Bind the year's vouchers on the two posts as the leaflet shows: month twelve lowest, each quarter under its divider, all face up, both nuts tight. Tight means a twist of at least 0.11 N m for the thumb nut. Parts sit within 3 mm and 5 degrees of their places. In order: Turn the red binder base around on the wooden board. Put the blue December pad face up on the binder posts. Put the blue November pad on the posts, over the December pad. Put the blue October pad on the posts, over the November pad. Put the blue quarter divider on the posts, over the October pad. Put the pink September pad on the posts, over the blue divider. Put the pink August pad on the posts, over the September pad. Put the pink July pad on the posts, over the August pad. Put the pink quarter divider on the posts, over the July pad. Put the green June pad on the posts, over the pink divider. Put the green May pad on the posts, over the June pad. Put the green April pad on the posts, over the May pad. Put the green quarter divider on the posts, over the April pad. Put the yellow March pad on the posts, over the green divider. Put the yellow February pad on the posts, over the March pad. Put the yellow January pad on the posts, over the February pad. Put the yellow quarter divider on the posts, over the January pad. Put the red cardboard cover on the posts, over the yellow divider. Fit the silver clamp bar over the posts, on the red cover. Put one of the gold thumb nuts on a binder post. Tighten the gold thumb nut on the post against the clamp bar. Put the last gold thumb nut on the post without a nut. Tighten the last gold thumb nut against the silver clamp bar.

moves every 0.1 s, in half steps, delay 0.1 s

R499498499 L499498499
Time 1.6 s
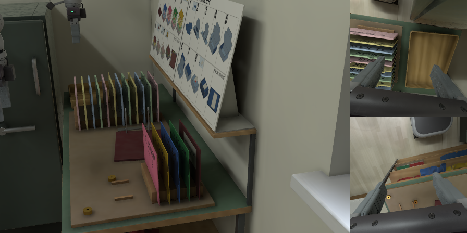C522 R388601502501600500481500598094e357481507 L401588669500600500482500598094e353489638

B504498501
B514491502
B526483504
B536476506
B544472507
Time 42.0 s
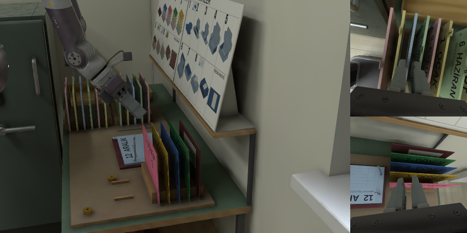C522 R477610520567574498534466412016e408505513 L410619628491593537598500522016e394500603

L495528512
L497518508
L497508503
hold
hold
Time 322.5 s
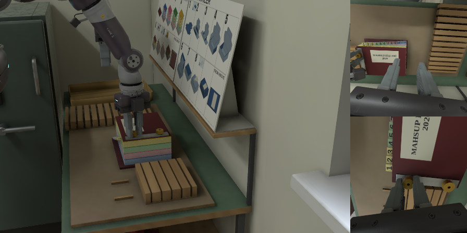C522 R468633537500600499598500520021e428521523 L443591585500600500491500600036e388490588

R497500506501614499500
R498500507501614499500
R498500507501614499500
R500500506501606499500
R500500506501566499500
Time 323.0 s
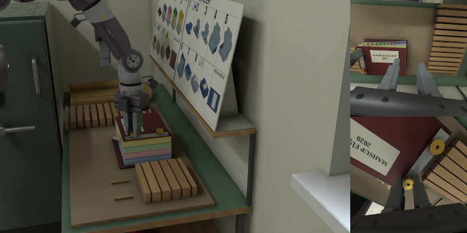C522 R468633537500600500573500431021e428521523 L442591585500600500491500600036e388490588

R501500504501524499500
hold
hold
R501500504500500500515
R501500504500500500510
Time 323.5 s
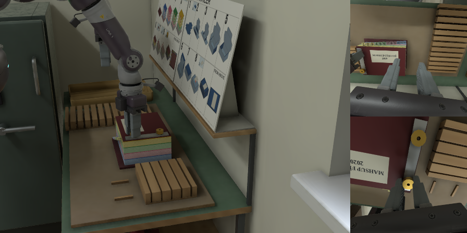C522 R468633538500600500558500418023e428521523 L442591585500600500491500600036e388490588

hold
hold
hold
hold
R499498501501474499500
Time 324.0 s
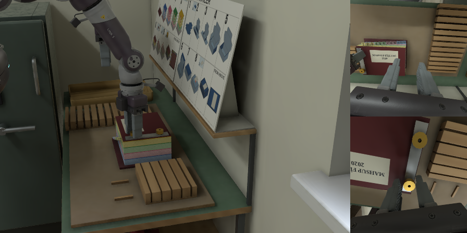C522 R468633538499600500558500418031e428521523 L442591585500600500491500600036e388490588

R499498501501426499500
R497496500500394500500
R497496500500386500500
R499498499500384500500
R499500499501384501500
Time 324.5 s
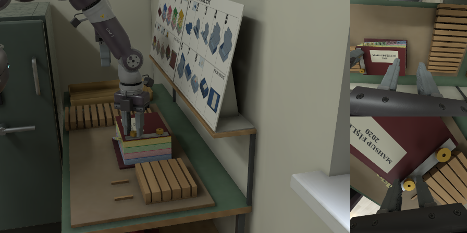C522 R468633538500600500599500485031e427521523 L443591585500600500491500600036e388490588

R497498500501384501500
R499498501500384500500
R499498501500384500500
R499498499501384501500
R499498499501384501500
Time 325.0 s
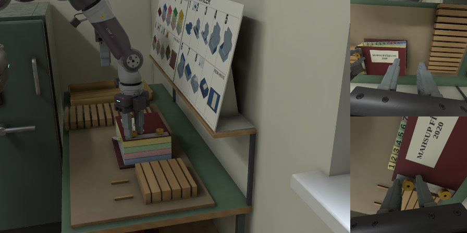C522 R468633538500600500548500588031e427521523 L442591585500600500491500600036e388490588

R497498500500384500500
R497498500500384500500
R497498500501384501500
R499498499501384501500
R500498500500384500500
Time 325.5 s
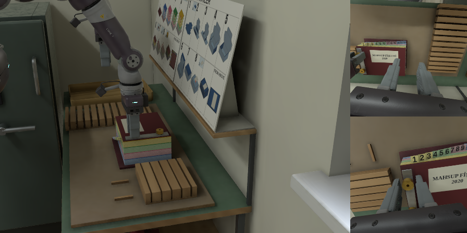C522 R468633538500600500452500588031e427521523 L442591585500600500491500600036e388490588

R499500501500384500500
R497500500500384500500
R497498500500384500500
R497498500501384501500
R497498500501384501500
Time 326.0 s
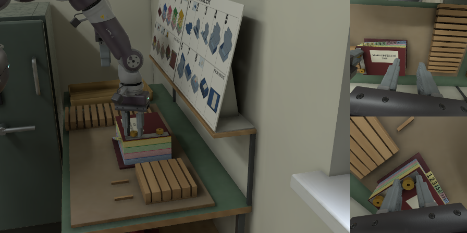C522 R468633538500600500400500496031e427521523 L443591585500600500491500600036e388490588

R499498499501384499500
R499498499501384499500
R497498500500386500500
R497498500500386500500
R497498500500384500500
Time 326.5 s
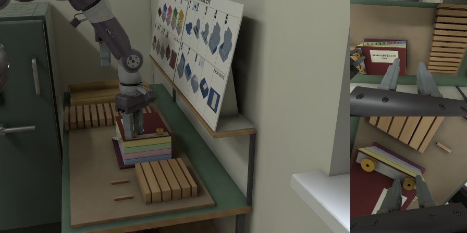C522 R468633538500600500458500409031e427521523 L443591585500600500491500600036e388490588

R499498499500410500500
R500498500500456500500
hold
R497498500
hold
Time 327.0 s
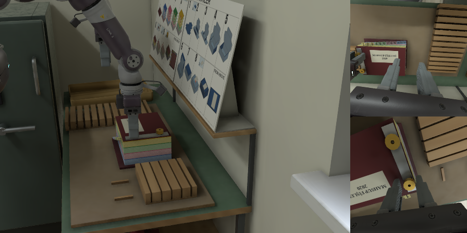C522 R468633538500600499510499400031e427521523 L443591585500600500491500600036e388490588

R497498500500502500486
R497498500
R497498500501526499500
R496498501501574499500
R496498501500606500500
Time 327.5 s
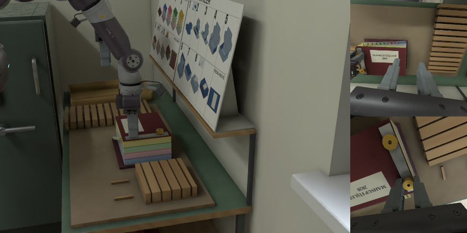C522 R468633538501600500493500400022e427521523 L443591585500600500491500600036e388490588

R497498503500616500493
R499498501500616500500
R500498500500616500500
R499498499500616500500
R497498500499616501500
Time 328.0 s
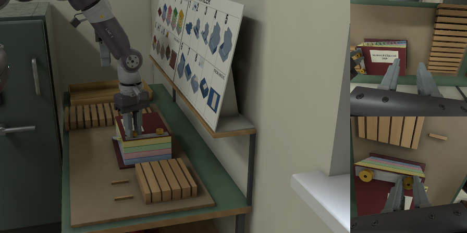C522 R468633538500600500408500460021e427521523 L443591585500600500491500600036e388490588

R497498500499616501500
R496498498500616500500e507498502 Le503504500
R496498498500616500500
R494498500499616501500 L497498500
R494500500499616501500
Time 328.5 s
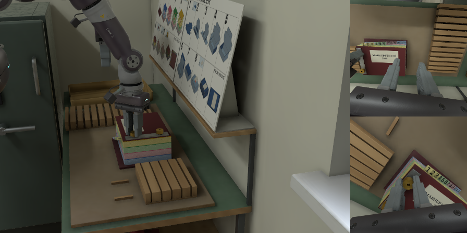C522 R468633538501600501423500564021e428520523 L443591585500600500491500600036e388490588

R494500500499616501500
R493500501499616501500
R493500501500616500500
R493500501500616500500
R493500501500616500500
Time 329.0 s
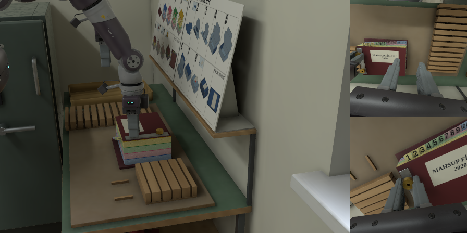C522 R469633538501600500523500597021e428520523 L443591585500600500491500600036e388490588

R493500504500616500500
R493500504501616501500
R493500504501616501500
R494500505500616500500
R496500504500616500500
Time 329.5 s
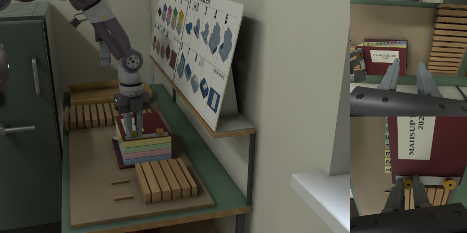C522 R468633537501600500597500522021e428521523 L443591585500600500491500600036e388490588

R496500504500616500500
R496500504500616500500
R497500506500616500500
R498500504500590500500
R498500504501542499500
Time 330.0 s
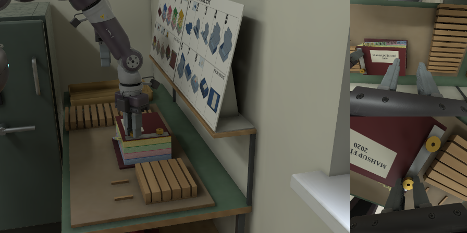C522 R468633538500600500566500425021e428521523 L443591585500600500491500600036e388490588

hold
R498500504500500500500
hold
hold
R498500504501500499514
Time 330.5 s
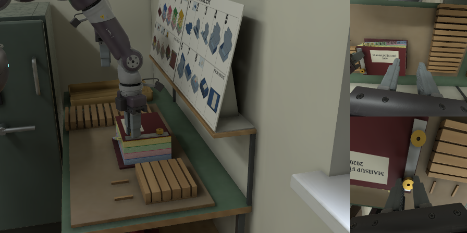C522 R468633538500600500557500418021e428521523 L443591585500600500491500600036e388490588

R498500504501498499510
R498500504500498500500
hold
R499496499500474500500
R499496499503426500500
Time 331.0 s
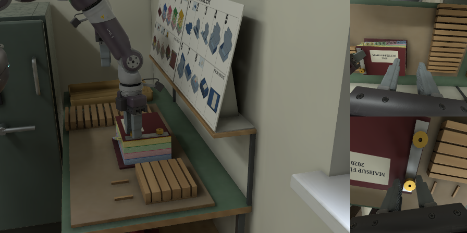C522 R468633538500600500564500423031e428521524 L443591585500600500491500600036e388490588

R497498500503394500500
R497500500500386500500
R497498500500384500500
R497498500500384500500
R500498500500384500500
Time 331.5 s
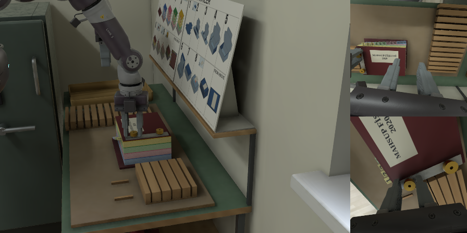C522 R468633538500600500596500529031e427521524 L443591585500600500491500600036e388490588

R500498500501384501500
R499498499501384501500
R497498500500384500500
R497498500500384500500
R497498500501384501500
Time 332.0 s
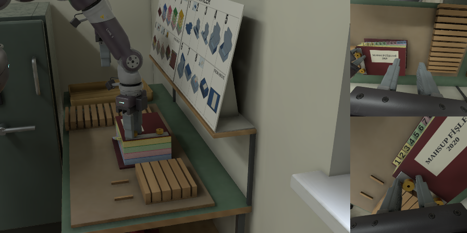C522 R468633538500600500528500596031e427521524 L443591585500600500491500600036e388490588

R499498499501384501500
R500498500500384500500
R499498501501384499500
R497498500501384501500
R497498500500384500500
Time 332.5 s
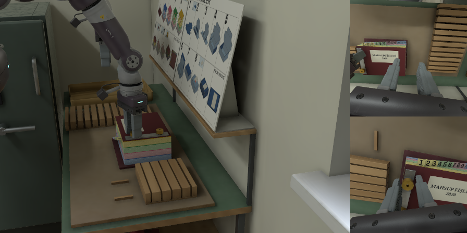C522 R468633538500600500426500568031e428521523 L443591585500600500491500600036e388490588

R499500499500384500500
R497498500500384500500
R497498500500384500500
R497498500501384499500
R499498499503384500500
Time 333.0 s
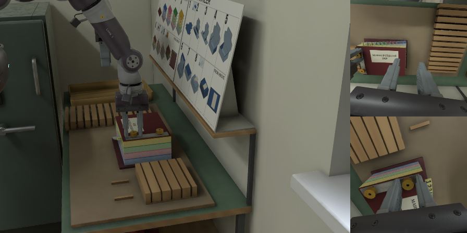C522 R468633538500600500411500454031e427521523 L443591585500600500491500600036e388490588

R499498499500384500500
R499498501500384500500
R499498501500384500500
R497498500500384500500
R497498500500410500500
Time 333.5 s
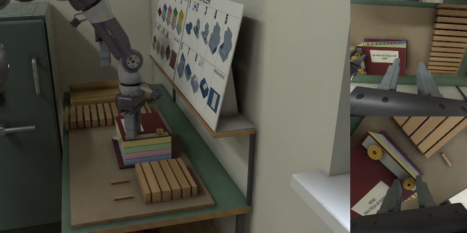C522 R468633538500600500490500400031e427521523 L443591585500600500491500600036e388490588

R499498499500458500500
hold
hold
hold
R499498501501500499486
R499498501503508500500
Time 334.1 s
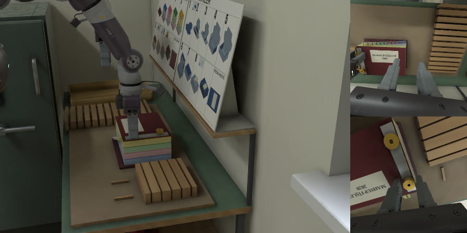C522 R468633538500600500509500400022e427521523 L443591585500600500491500600036e388490588

R499498501500550500500
R499498501500594500500
R497498503500612500493
R497498503500616500504
R499498501500616500500
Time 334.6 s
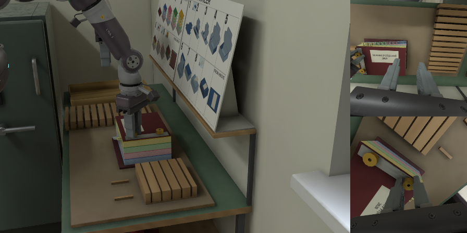C522 R468633538500600501434500425022e427521523 L443591585500600500491500600036e388490588

R499498501500616500500
R499498501499616501500
R499498501499616501500
R497498500499616499500
R497498500499616499500
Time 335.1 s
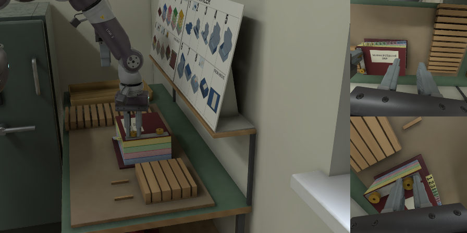C522 R468633538500600500403500525021e427521523 L443591585500600500491500600036e388490588

R497498500500616500500
R496498501500616500500
R496500501500616500500
R496500501500616500500
R496500501501616501500
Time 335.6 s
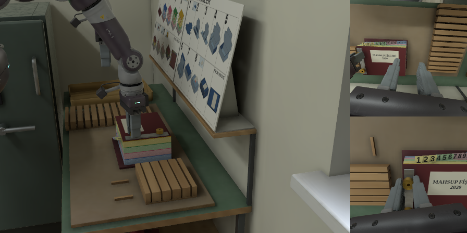C522 R468633538501600500490500600021e427521523 L443591585500600500491500600036e388490588

R496500501501616501500
R494500503500616500500
R494500503500616500500e507498505 Le503504500
R494500503500616500500
R496500504501616501500
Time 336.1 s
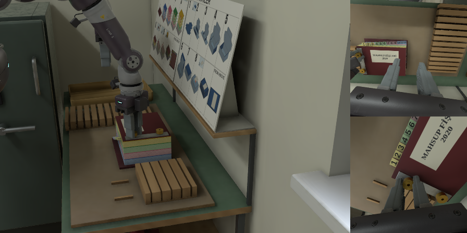C522 R468633538501600500578500562021e428520523 L443591585500600500491500600036e388491588

R496500504501616501500
R496500504500616500500
R496500504500616500500
R497500506500616500500
R498500504500616500500
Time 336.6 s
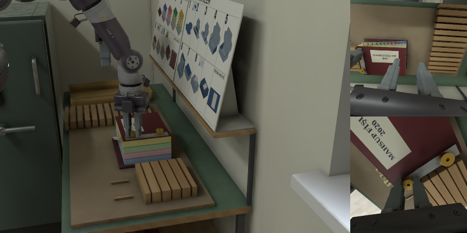C522 R468633538500600500591500458021e428521523 L443591585500600500491500600036e388491588

R498500504500608500500
R498500504500568500500
hold
hold
hold
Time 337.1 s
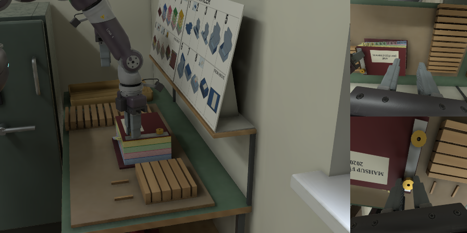C522 R468633538500600500558500418021e428521523 L443591585500600500491500600036e388491588

R498500504500500500515
R498500504500500500510
hold
hold
R499496499501472499500
R499496499501426499500
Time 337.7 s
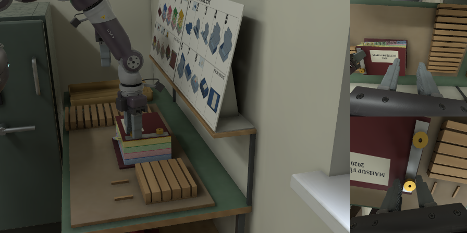C522 R468633538500600500560500420031e428521524 L443591585500600500491500600036e388491588

R497498500500396500500
R497498500500386500500
R499498499501384501500
R499498499501384501500
R497500500500384500500
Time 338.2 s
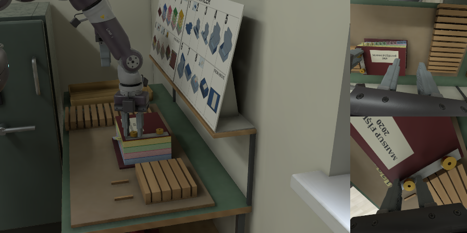C522 R468633538500600500600500507031e428521523 L443591585500600500491500600036e388491588

R499498501501384499500
R499498501501384501500
R499498499501384501500
R499498499500384500500
R497498500501384499500
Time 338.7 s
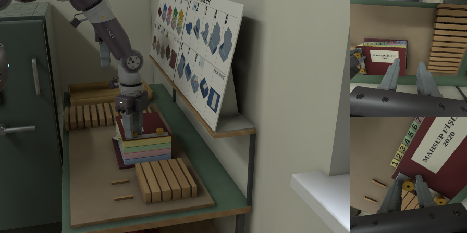C522 R468633538500600500538500592031e428521523 L443591585500600500491500600036e388491588

R497498500500384500500
R497498500500384500500
R499498501500384500500
R500498500500384500500
R499498499501384501500
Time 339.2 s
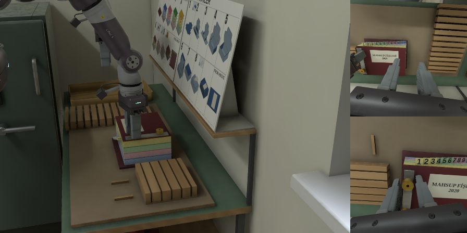C522 R468633538500600500434500576031e428521524 L443591585500600500491500600036e388491588

R497498500501384501500
R497498500501384499500
R497498500501384499500
R499498499500384500500
R500498500500384500500
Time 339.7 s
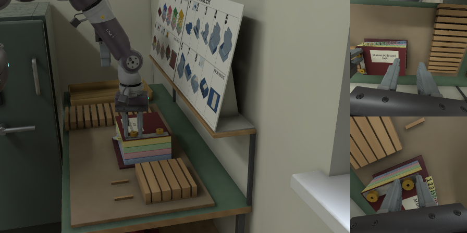C522 R468633538500600500403500475031e428521523 L443591585500600500491500600036e388491588

R499498501501384499500
R497498500501384499500
R497498500501384499500
R497498500500384500500
R499498499500410500500
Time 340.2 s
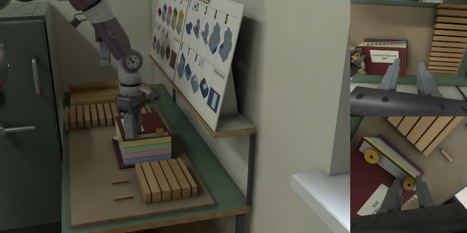C522 R468633538500600500479500402031e428521524 L443591585500600500491500600036e388491588

R499500499500458500500
hold
R497498500500500500500
hold
hold
R499496501500500500486
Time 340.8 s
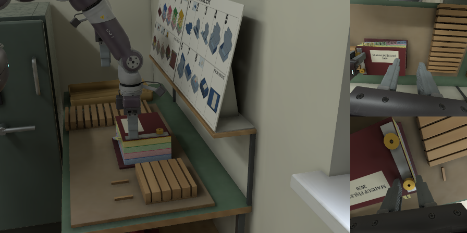C522 R468633538500600500509500400031e428521523 L443591585500600500491500600036e388491588

R499496501500508500500
R499498499500550500500
R499498501500594500500
R499498501499612499500
R499498501499616499493
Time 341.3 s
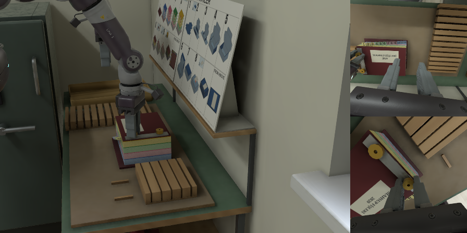C522 R468633538500600500452500412022e428521523 L443591585500600500491500600036e388491588

R499498501500616500504
R499498501500616500500
R497498500500616500500
R497498500500616500500
R497498500499616501500
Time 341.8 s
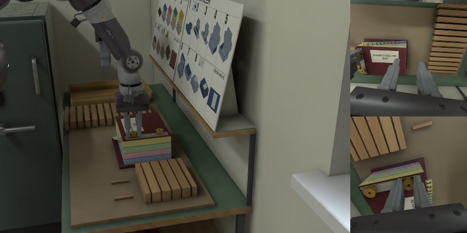C522 R468633538500600501400500503022e428521523 L443591585500600500491500600036e388491588

R497498500499616501500
R497498500500616500500
R497498500500616500500
R497498500499616501500
R497498500499616501500
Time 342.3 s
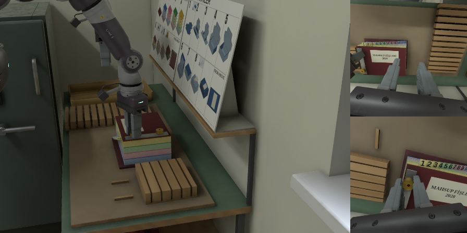C522 R468633538500600500458500591022e428521523 L443591585500600500491500600036e388491588

R499498501499616499500
R499498501499616499500
R499498501500616500500
R499498501500616500500
R499498501499616499500
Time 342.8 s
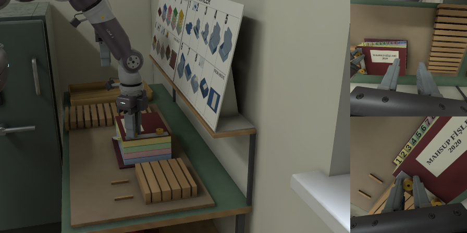C522 R468633538500600500571500571021e428521523 L443591585500600500491500600036e388491588

R499498501499616499500
R499498501500616500500
R497498500500616500500
R497498500499616499500
R497498500499616499500
